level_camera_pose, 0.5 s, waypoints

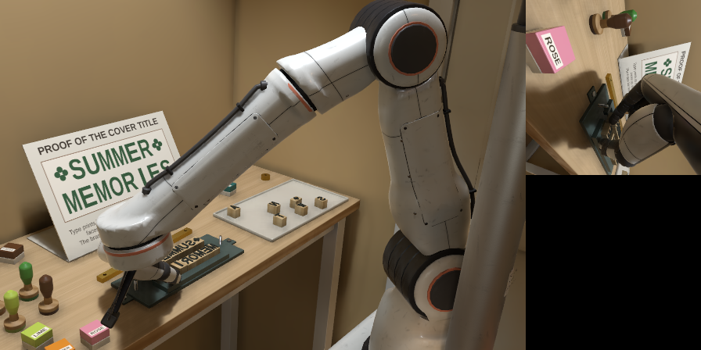R -157 535 849, 43 69 59, -81 0 59, 16, tips 22 40 177, 22 93 178, 10 62 99, -14 58 88, -30 56 80. Base. Camera 571, 2 37 93, 100 -5 0
R461634462543569559419500559016t500500500i500500500m500500500r500500500l500500500 B500500500

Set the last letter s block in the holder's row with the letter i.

R464626466542571557419500559016t500498500i499501500m499499504r500500503l500500502
